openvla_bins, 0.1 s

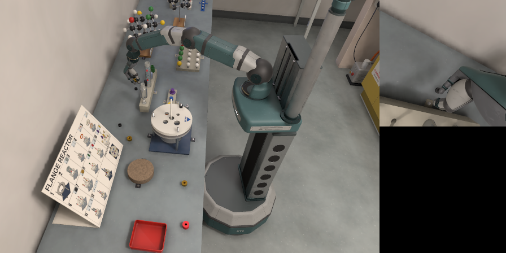R -307 -255 1693, 40 75 52, -81 3 59, 7, tips 15 31 125, 15 62 125, 7 44 75. Base. Camera 1173, 5 -67 -74

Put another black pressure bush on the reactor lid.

129 130 133 128 129 129 18 128 128 128 128 128 128 128 128 128 128 128 128
